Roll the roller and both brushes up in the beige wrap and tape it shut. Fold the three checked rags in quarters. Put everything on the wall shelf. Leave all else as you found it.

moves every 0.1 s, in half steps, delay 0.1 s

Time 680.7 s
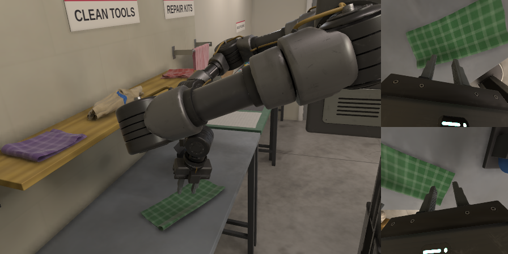C522 R496639489497600497524504597037e536542530 L489636445473593524594520527039e476552380

R501506504498532499500 L558508529515470499500
R501508503497530501500 L555510533515472501500e533530555
R503508503497528501500 L552512534515472501500e535522562
R503510503498526499500 L550514535515472501500e540526559
R503510505498526499500 L550516540515474501500
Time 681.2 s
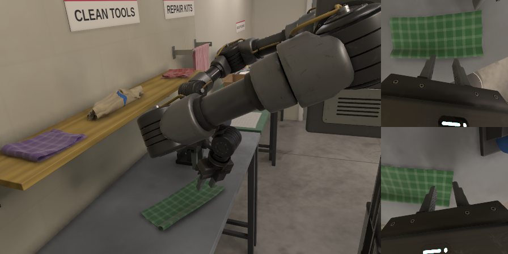C522 R497641490496600495551506586037e538546532 L504639453465589529583514555039e485560394

R503512503498524499500 L546514540515476501500
R503516503498520499500 L538518546513478500500
R501520503498516499500 L529522552511482499500
R501524504499510502500 L520524555508486501500
R501526503499506502500 L512524552506490500500
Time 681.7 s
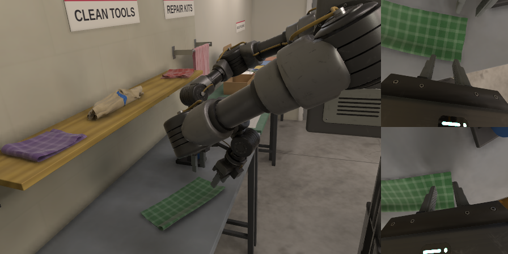C522 R497645491495600495566507574037e540550532 L514644466459586532570507571039e497568406

R501520503500504500500 L507520542504494499500
R500512500 L503512528
R501506498500502500500 L502504513
L499500502500500500500
hold
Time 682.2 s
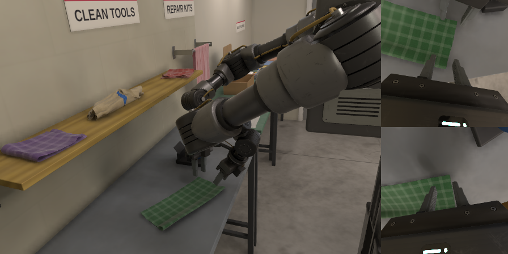C522 R497649491495600495569507572037e541552531 L516648474458585532567505574039e501568410

hold
R499504502 L502504501
R499508502 L502510501500500500497
R501514503 L502516501
R501518503 L504520501499500497500
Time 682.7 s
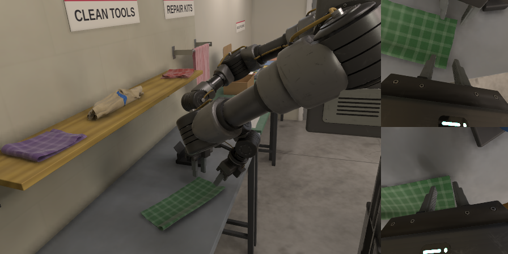C522 R497651492495600495569508572037e541553531 L516650474458585532567505574036e501568410

R499522502500502500500 L502520501
R500522500 L501520498
R500516500 L501514498
R500510500e497500497 L501510498
L500504500500500500497
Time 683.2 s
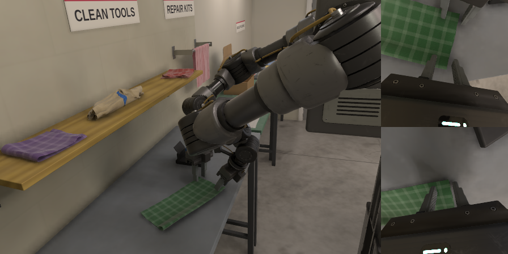C522 R497656492495600495569507572037e541555529 L516655474459586531567505574036e502569410

R501500498
hold
hold
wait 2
R500502500 L500500500
R500504500 L500502500
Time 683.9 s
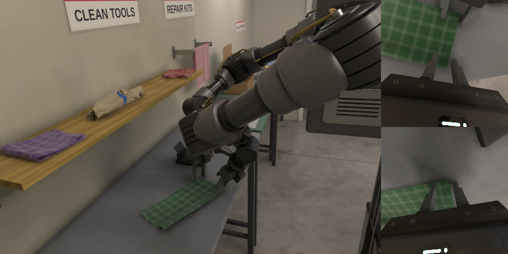C522 R497656492495600495569508572037e541555529 L516655474459586531567505574033e502569410

R500506500 L499504502
R500506500 L499504502
R501506498 L497504501
R501506498
R501506498500500500496 L498504499
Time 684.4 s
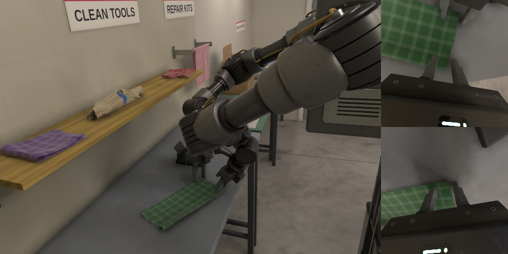C522 R497657492495600495569507572037e541556529 L516656475459586531567505574033e502569411

R499506497 L498504499
R497506497497500501493 L496504501499500502495
R494504494 L494504500
R494504494497500501496 L494504498500500500493
hold
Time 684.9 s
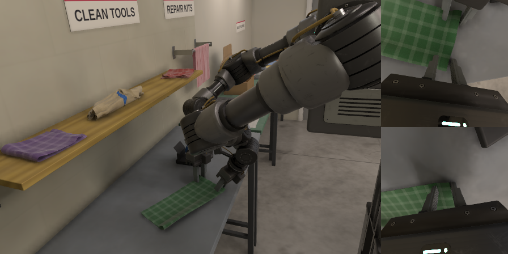C522 R497657492495600495569508572027e541556528 L515656475458585531567506574026e502569411

R496506494497500501496 L495504496498500499497
R494506494497500503500 L493504496
R495504496497500503497 L494504498500500500497
R494504494
R494504494497500501496 L495506496500500500496
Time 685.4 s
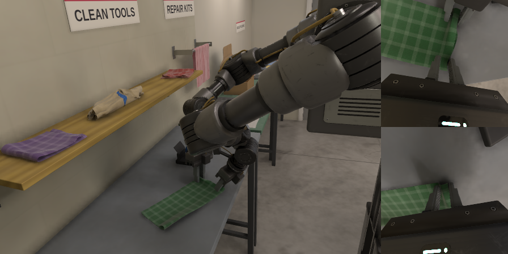C522 R497657491494600494569509572021e541556529 L515656474458585531567507574020e502569410

R492506493 L493506496
R495506496499500502497 L495506496497500501497
R495504496 L495506496
R494504498497500501493 L496506494498500499493
R493506496497500501493 L494506494498500499493
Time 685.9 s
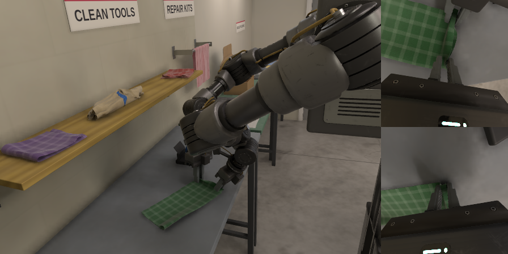C522 R496657490493599492569511572008e541556528 L514656474456585530567508574006e502569410

R493506496 L494506494
R493506496 L494506494501500498495
R495504496 L494506494
hold
R496506499
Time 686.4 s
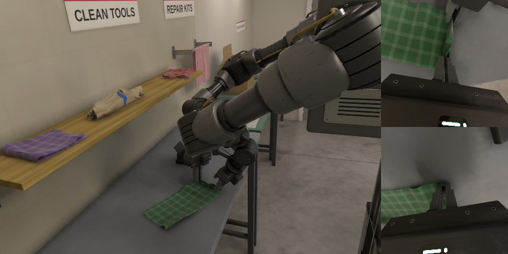C522 R495657489492599492569511572008e541556527 L513656473457585531567507574004e501569409

hold
hold
hold
hold
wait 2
R496500499 L495500496
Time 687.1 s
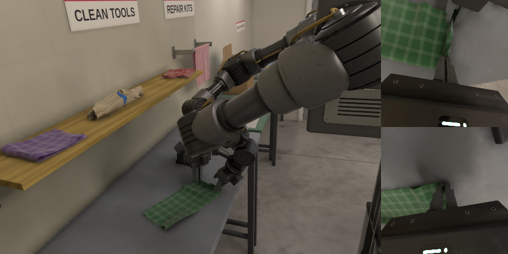C522 R495657489492599492569511572008e541556527 L513656473457585530567507574002e501569409

R495492496 L492494493501502498500
R492478493500502500500 L490480491505502497500
R489466488499502502500 L489468488508502496500
R488464486 L490466486508504496500
R488466486499500502500 L488466486507504498500
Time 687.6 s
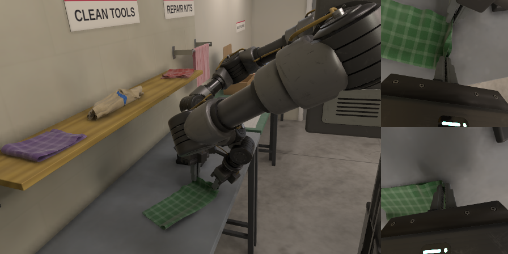C522 R492651486492599492569512571006e539553528 L510650470460585535569503573002e494566404

R485468487 L486466485508504501500
R485470487499500502500 L483466486508504501500
R484470484501500503500 L484468484508504501500
R483470482501500504500 L484470484508504501500
R483470482 L483472480508504501500
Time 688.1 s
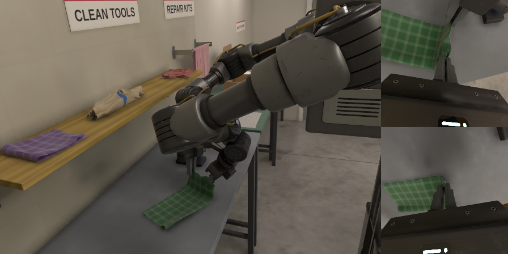C522 R488643482489599492569514571006e536549526 L506641466461581543571498570002e486560397

R483472482501500503500 L482472479506504500500
R479472481501500504500 L481474481507504498500
R480474479 L479474481507504498500
R480478479499500504500 L478476478507504498500
R478480478500500506500 L478480476509506499500
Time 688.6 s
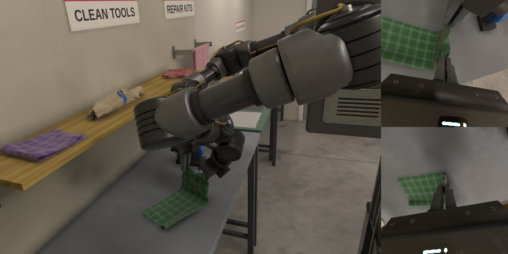C522 R483635477486599491569516571006e533545523 L501634460463579549573492568002e478552387

R476484475500500506500 L476484475507506498500
R475488473500500506500 L475486473507506498500
R473492472499500508500 L475490473507506498500
R473494472499498508500 L475492473508506496500e486496432
R473498474499498508500 L475494475508506496500e490504427
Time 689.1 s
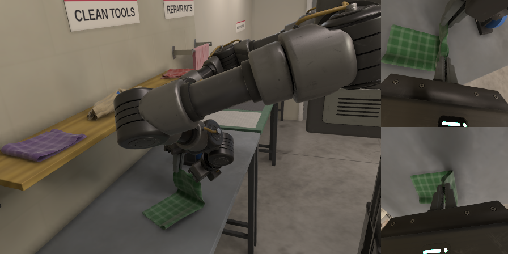C522 R476632470480598491567520571006e530544518 L494631453467576556577487563002e472546373

R473498472501500509500 L475494475507506498500e494508427
R480498479 L482494479506504500500e500510443
R487498487501500504500 L488496486504502499500e501510458
R495498496 Le501506477
L500500500
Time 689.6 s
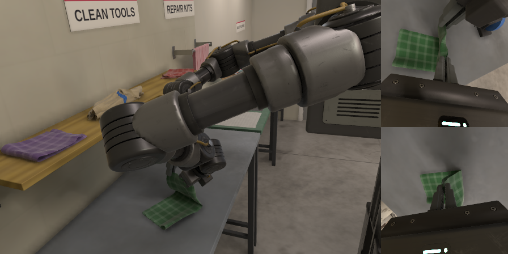C522 R472632465475596492566523572006e528545513 L489630448470574560578483560002e472548360

hold
hold
hold
R496502494 L497500495501502498500
R492502491 L492502491503504499500
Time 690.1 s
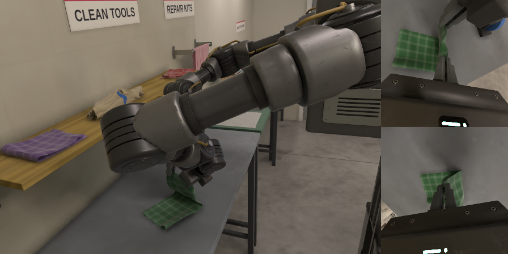C522 R471632465475596492566523572006e528545513 L489630448470574560579483560002e472547359

R487504487501502503500 L486506485504506499500
R482506484501502504500 L481508481505508497500e505510451
R481508481501502504500 L478508478506508496500e510516442
R481510481501502504500 L476508475507506498500
R480512479503502505500 L478510476507506498500
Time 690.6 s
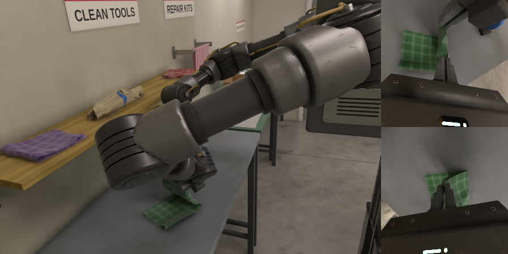C522 R467634460472596492566525571006e526546507 L484632443475572565582479554002e474550347

R481514481503502505500 L480512479505506497500
R480516483503500505500 L481514481
R480516483503500505500 L481516481503504499500
R480516483502500507500 L480516479504504499500
R483518482502500507500 L480516479505504497500
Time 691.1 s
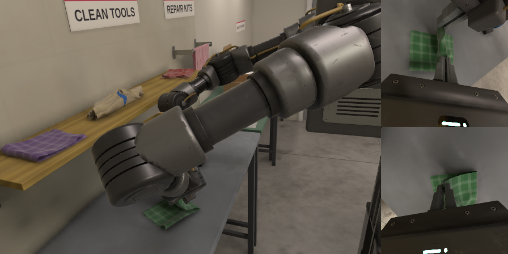C522 R461638455467594494565527571006e525549499 L478636438479569569583476550002e475550340

R484520484503500505500 L481518481
R482520484502500507500 L483520482503504499500
R483522486502498507500 L485522482503504497500
R486524485502498507500 L485524482503504497500
R485524487500500506500 L484524484503504497500
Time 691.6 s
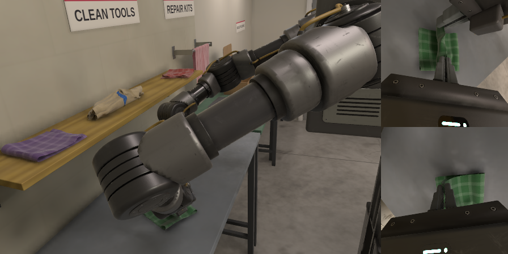C522 R457644451463593496563529572006e525553491 L473642433483568572584472546002e477552336

R485526487500500506500 L484524484503504497500
R487528487 L486526485
R489528488501500504500 L487526487503502499500
R490522492 L492518491503502499500
R495516496 L496512494501502498500
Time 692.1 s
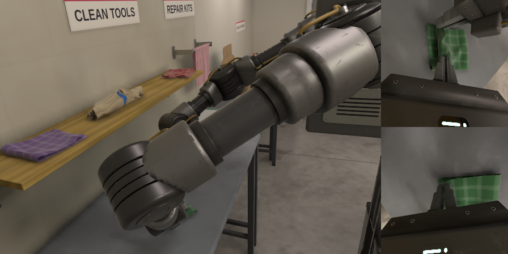C522 R454651447459591496562531572006e526557482 L470648429487566574585469543002e478556335

R498506499
hold
hold
hold
R496498499501500503518 L499498497500500500522
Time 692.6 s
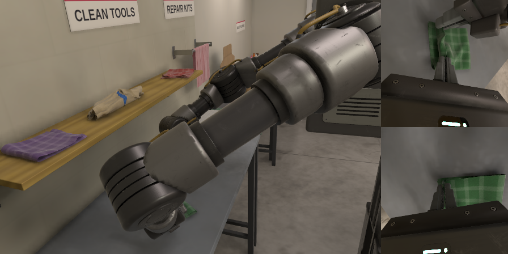C522 R453652447459591496562531572006e526558481 L470649429487567573585469543002e478556336

R493498496 L497498495
R494498494500498500500 L495498496
R497498495 L497498497
R497496497500500500500 L497498497
R497496497 L499498497
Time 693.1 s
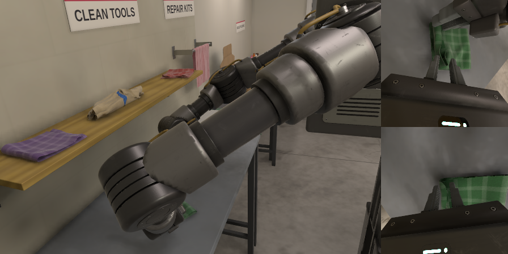C522 R452651446459591496562531572024e526558479 L469649428487567573585469543024e478555335

R497498497 L498498499
R497498495 L497496497
R497490495 L494492494
R496480494500500500505 L492484491500500500504
R496470494 L486472485
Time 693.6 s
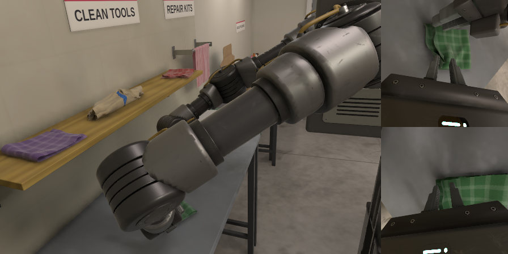C522 R451649445459591496562531572024e526556478 L467647427487567573585469543024e478554333

R499462496503500499508 L480462477500502500507e499474464
R510462503506502500500 L478458470501504498500
R518466508510502501500 L481460467501506498500
R523470512511502499500e491474520 L480460466
R525474512511502499505 L484464465501504498504
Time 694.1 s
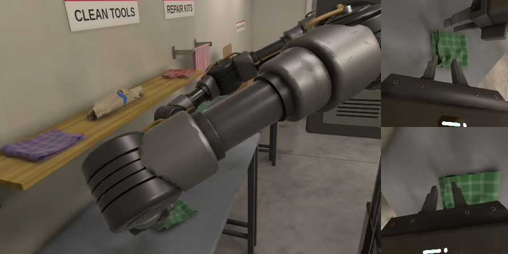C522 R454640445458591502562527573032e523550484 L462636419490567574586468540031e478545324

R532482512513504498500 L488464460501504498500
R538490512515504499500 L495468456501504498500
R543498510515504499500 L505472453501504498500
R546504513515506499504 L509474453500504500503
R549508512518506497500 L514476452
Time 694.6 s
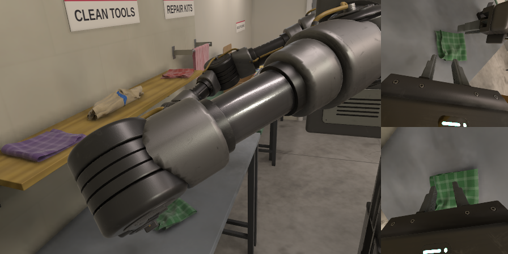C522 R464638449459590516566517574041e523549486 L461628407493566574587467537038e481537312

R549510512518506497500 L516478452500502500500
R549510512517506499500 L518478451500504500500
R544510512517506499503 L516478452e530486453
R535508509513506498500 L511482466e528492461
R523504506509504499500 L507488477501502498503
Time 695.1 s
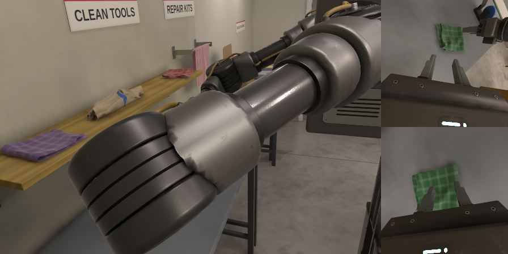C522 R476640452461587531570506572044e524553482 L465622394494566574588468536038e489533300

R511500504 L503494490
R504502501502500501500
hold
hold
hold
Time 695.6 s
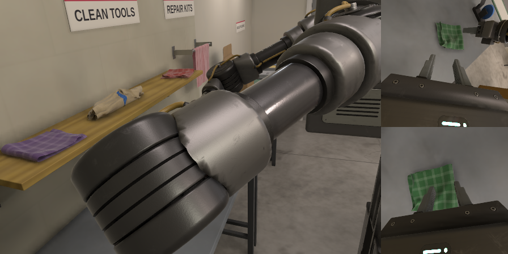C522 R477640452461586533570504571044e524554481 L466621393495566575588467535041e489532299

R502498501
hold
R499500502
hold
hold
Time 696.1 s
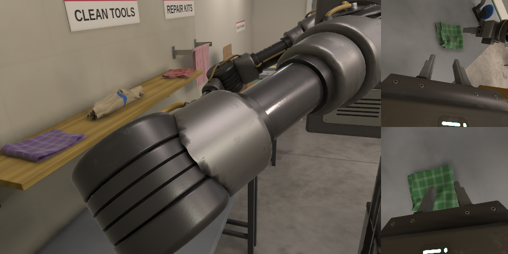C522 R477640453461586533570504571044e524554481 L466621393495566575588467535041e489532299

hold
R502506501
R503512503500502500500
R504520506501504498500
R504526508501506498500
R504530506498506499500
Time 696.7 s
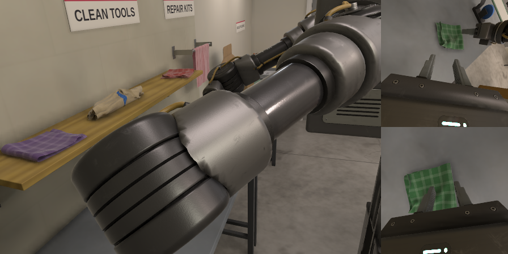C522 R478644454463586534572503569044e525556480 L466621393495566575588467535041e489532299

R506532506
R504532506500502500500
R503530503
R502524501
R500516500
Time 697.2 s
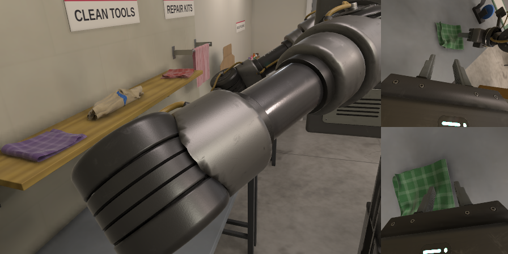C522 R479652455464587535573503568044e528560478 L466621393495566575588467535041e489532299

hold
hold
hold
R502500501
R502504501
R500506500
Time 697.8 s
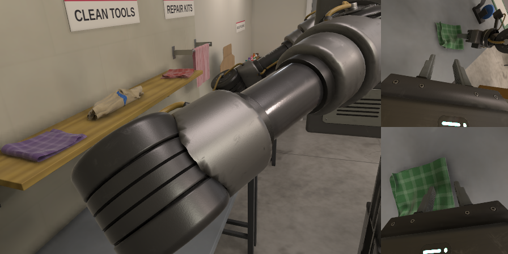C522 R479654455464587535573503568044e528561478 L466621393495566575588467535041e489532299

R500506500
R501504498
R500504500
R500506500
R502506501
